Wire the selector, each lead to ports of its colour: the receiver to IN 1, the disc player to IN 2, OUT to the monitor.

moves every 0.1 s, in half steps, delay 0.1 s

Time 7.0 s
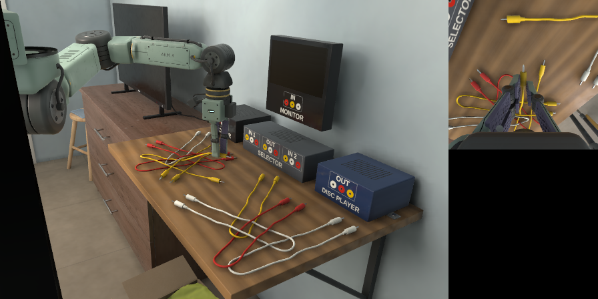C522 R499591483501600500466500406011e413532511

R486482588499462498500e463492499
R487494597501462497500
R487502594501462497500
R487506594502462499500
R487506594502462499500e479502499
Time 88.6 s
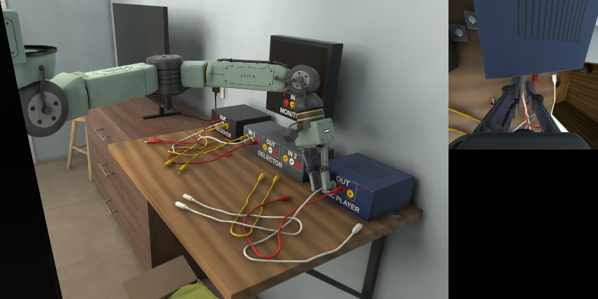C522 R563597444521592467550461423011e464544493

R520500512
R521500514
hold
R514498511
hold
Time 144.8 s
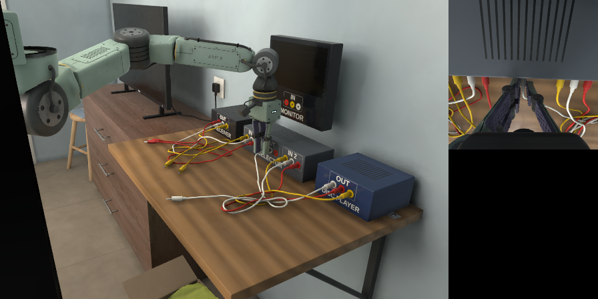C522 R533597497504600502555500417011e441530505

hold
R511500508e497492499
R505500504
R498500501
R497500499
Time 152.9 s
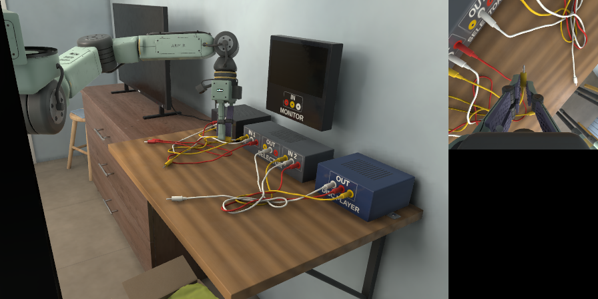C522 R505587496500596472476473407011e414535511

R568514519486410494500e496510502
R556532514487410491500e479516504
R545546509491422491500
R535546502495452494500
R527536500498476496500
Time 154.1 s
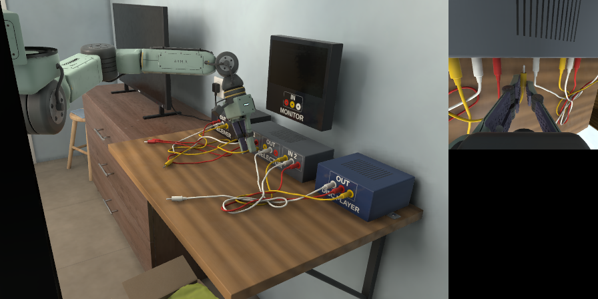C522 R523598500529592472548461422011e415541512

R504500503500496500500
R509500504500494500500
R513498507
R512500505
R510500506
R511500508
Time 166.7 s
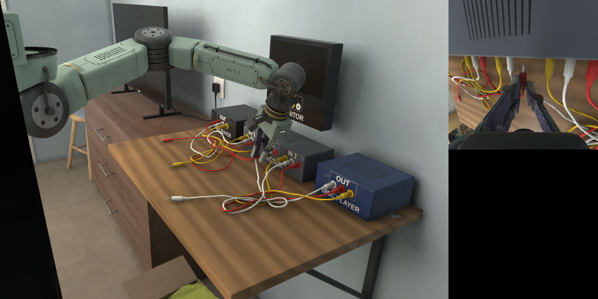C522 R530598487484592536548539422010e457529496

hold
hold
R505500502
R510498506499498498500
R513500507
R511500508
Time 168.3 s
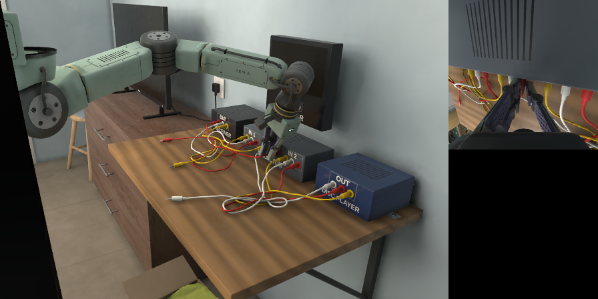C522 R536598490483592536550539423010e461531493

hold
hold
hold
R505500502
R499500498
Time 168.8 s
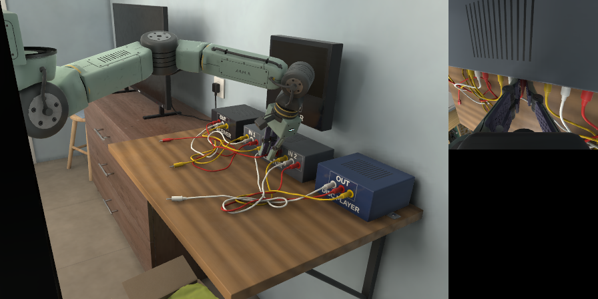C522 R536598490482592536550540423010e461531493

hold
R499500498
hold
hold
R499500498500502500517
hold
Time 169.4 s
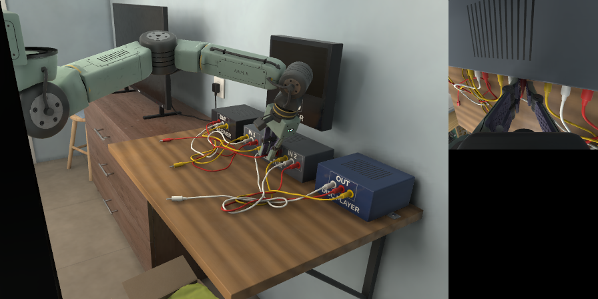C522 R536598490484592537550539423010e460531494

hold
hold
hold
hold
hold
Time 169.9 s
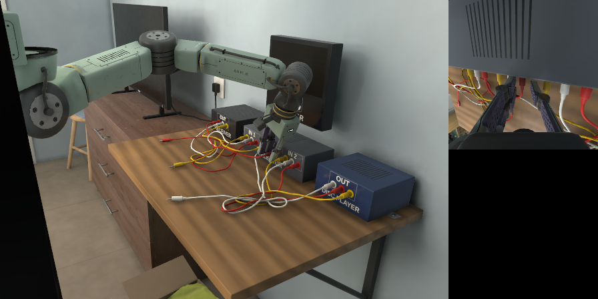C522 R536598490485592537550539422027e460531494

hold
R500484496e498484496
R499468489500496500500
R489442492497482499500
R473432505495462496500
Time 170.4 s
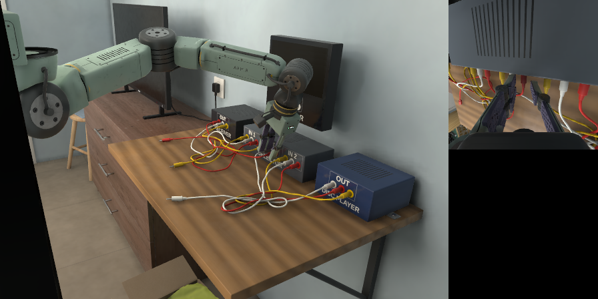C522 R536595489484592537550539423027e460528494

R443444529493440495500e457476522
R419474548492426493500e436488537
R404492563494418492500e415494545
R404500563495416491500e410500544
R403500561497416490500e406500539
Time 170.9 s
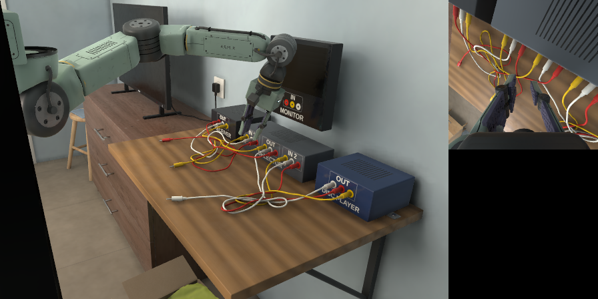C522 R523584496475594523582533452027e447524500

R401502562497414490500e395502536
R402502563499414489500e391500529
R406500562502418490500e391498520
R407500561504418491500e395494511
R403500565504416491500e390494505
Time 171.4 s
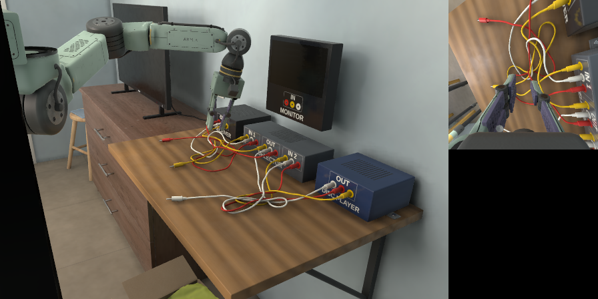C522 R496584513477597500593522529027e420524508

R405500564505416493500e394490496
R407500563508418494500
R406500562509416495500
R407502563511418495500
R410510562512420496500e421490477
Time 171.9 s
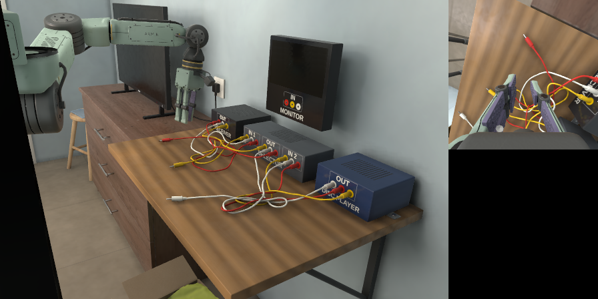C522 R471584530487599492548513587027e392522507

R418518555511426499500e435492477
R448524535506446499500e461498486
R475530517504464500500
R494520505503484501500
hold
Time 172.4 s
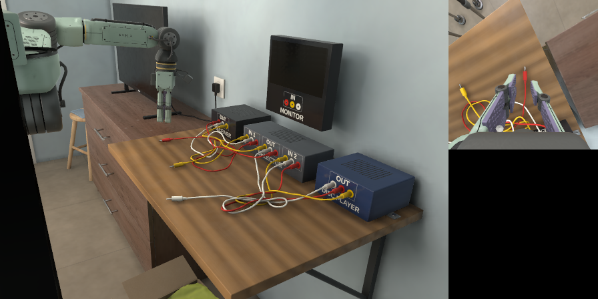C522 R454589541494600494494506600027e378521503

R502500499500500500500
hold
hold
R500500500
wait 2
R506514499500500500493
R513530500
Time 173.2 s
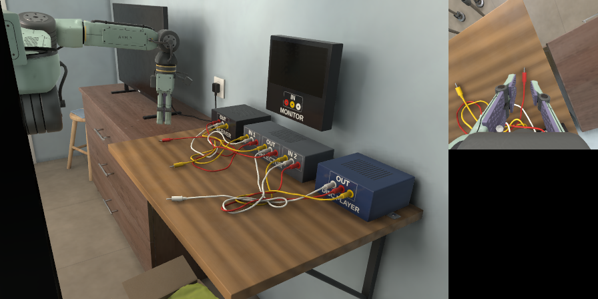C522 R454590541494600494492505600027e378521503

R522556500501502497500
R523572502
R515568499
R508548498e505520506
R502528499e501508502
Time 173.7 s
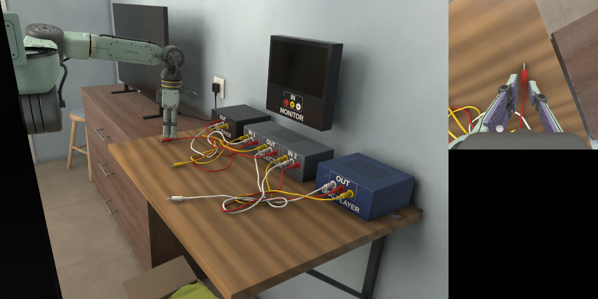C522 R458603541495600494493505600020e381529506

R500514500e498506501
R500506500499500498500e497500499
R500504500e497500499
hold
hold
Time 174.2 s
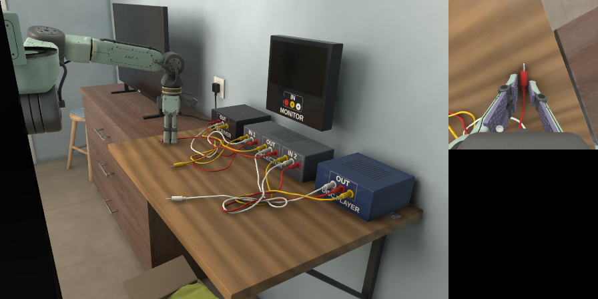C522 R458607541496600495493505600020e381530506

hold
R500504500500500500480
hold
hold
hold
hold
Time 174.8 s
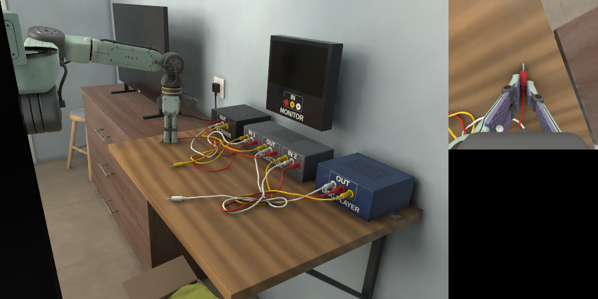C522 R458607541496600495493505600011e381530506

hold
hold
hold
R500498500
R500494500
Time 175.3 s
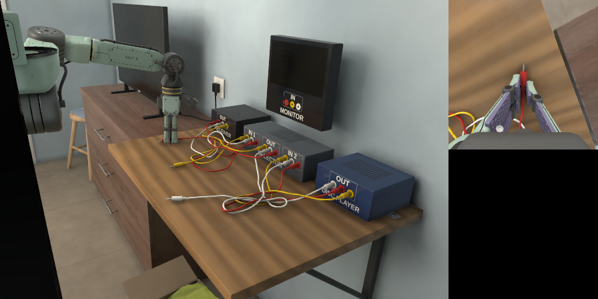C522 R459607541495600495493505600010e381530506

R500474500500504500500
R500444500500512500500
R500416500501532502500
R500396500502560504500e508452489
R505390497503580505500e512450489
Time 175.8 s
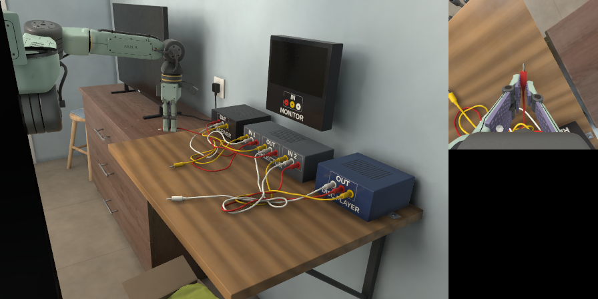C522 R459597541495600496503505600010e381526505

R515390490503588505500e518454491
R533396481503590505500e526460494
R552410469504588503500e535466498
R569430458504588503500e544476502
R581452452504586503500e550486506
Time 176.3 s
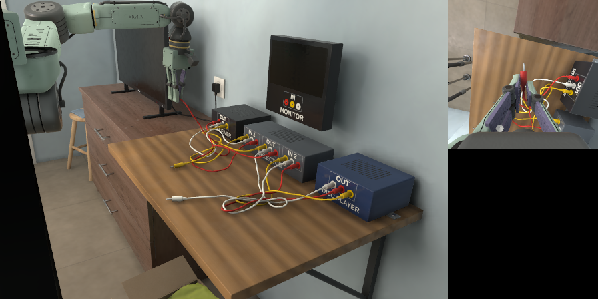C522 R467568536492599506577503564010e386515503

R591472445504588500500e556496509
R596488442504588498500e557504511
R598496441504588498500e558512513
R598500441504588498500e562516511
R596502442504586495500e561518509
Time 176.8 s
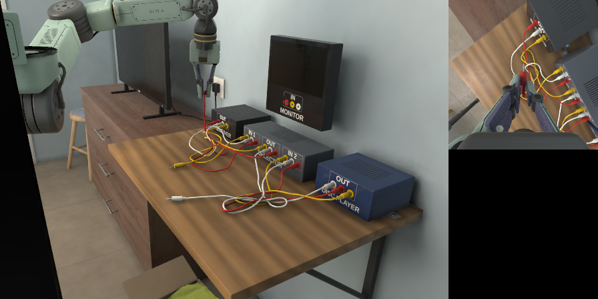C522 R491562522499599514599502489010e401514506

R596500442504586495500e563522508
R598500445502586495500e566522507
R603502447502590495500e573524503
R604504458502570495500e581522497
R608508470501544497500e593518488
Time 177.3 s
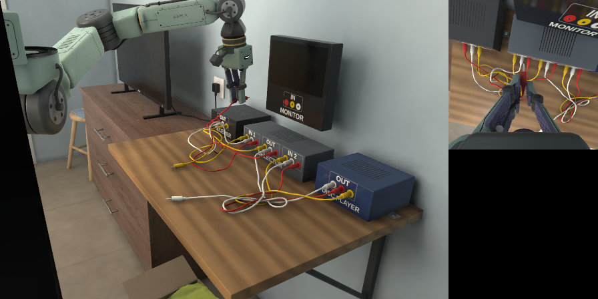C522 R517563507513598511563500422010e418519507

R596512489501518497500e586512483
R576512508501506497500e568510483
R548510518e544508489
R526506516
R509502509
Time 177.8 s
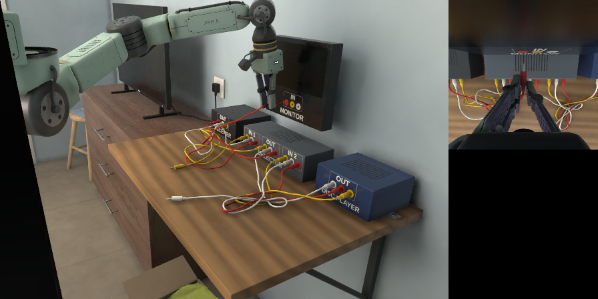C522 R537566507516598509552500414010e438523504

hold
hold
R500500500
hold
hold
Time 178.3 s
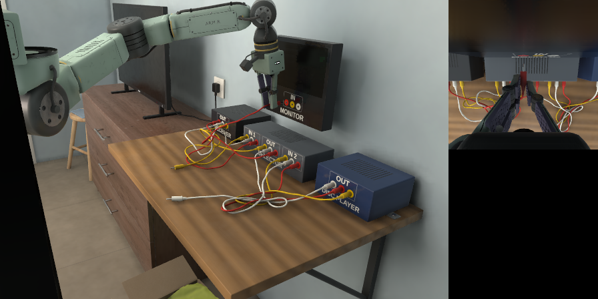C522 R537566508516598510552500415010e439523503

hold
R504500503498498501500
R509498504
R512500505499498503500
R510500506
R510500506
R510498506
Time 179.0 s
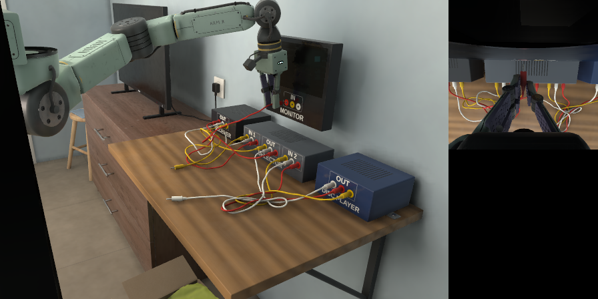C522 R539566509514599509553500415010e442523502

R513500507
R514500511
R517500511503500496500
R516500510502500495500
R515500508502500495500
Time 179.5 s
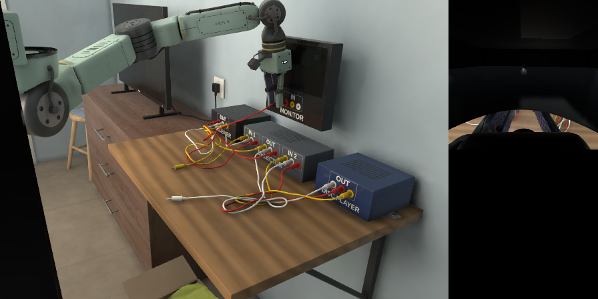C522 R542566511514599509553500415010e445524501

R515500508
hold
R510498506
hold
hold
R504498503
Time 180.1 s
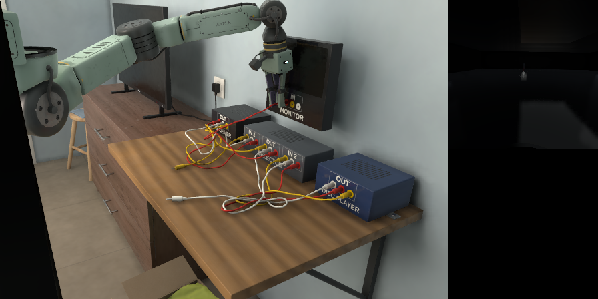C522 R543566511515598509553500415010e446524501

R499498498
R497498499
hold
R499498498
hold
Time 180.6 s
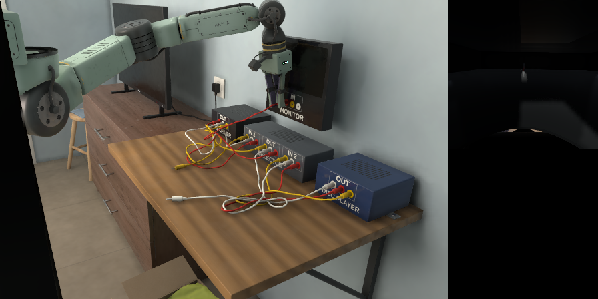C522 R543566511516598510553500415010e445524502

R499498498500500500518
hold
hold
hold
hold
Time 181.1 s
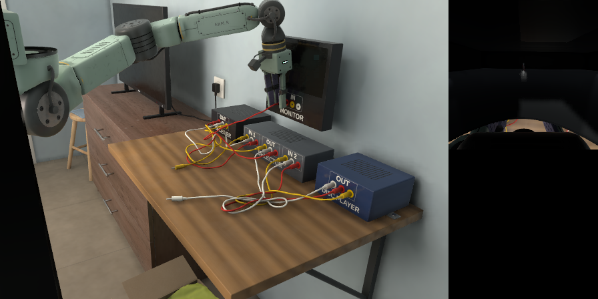C522 R543566511516598510553500415028e445524502

hold
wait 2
R494486496e493486499
R483472489
R454468472
R427476459500504500500e430482520
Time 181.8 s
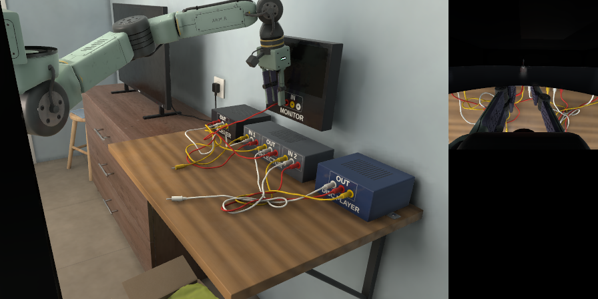C522 R540562509517598510553500415028e443522502

R416490455501532502500e416496525
R417500457499564503500e419514526
R422510466499586503500e423530526
R423512472500596504500e429538523
R423512477502596504500e438540518
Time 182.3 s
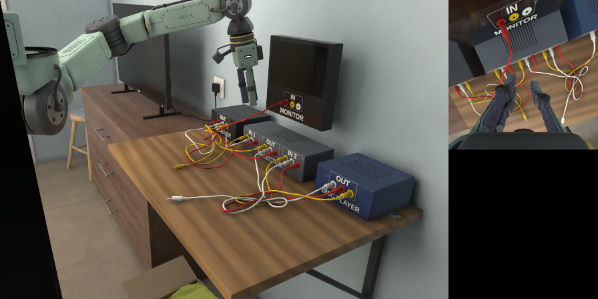C522 R520561499519598503509501400028e423523508

R422514479502598504500e445542515
R422514484501598502500e450546512
R422514484501600502500e451544509
R421514486501598502500e447518502
R420516485502598504500e439488495
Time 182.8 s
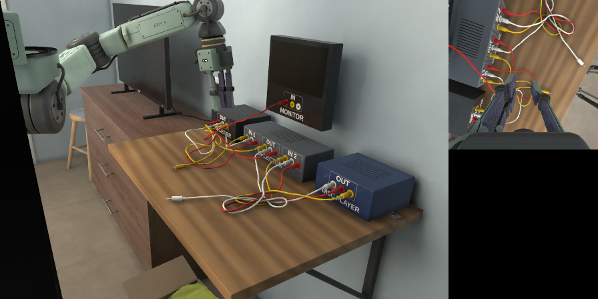C522 R500564494515598490429503429028e408534511

R423516485501596502500e438486493
R423518485500596500500e439486491
R427526488502596499500e444494491
R431536488502596499500e453498491
R443552489500598500500e464496491
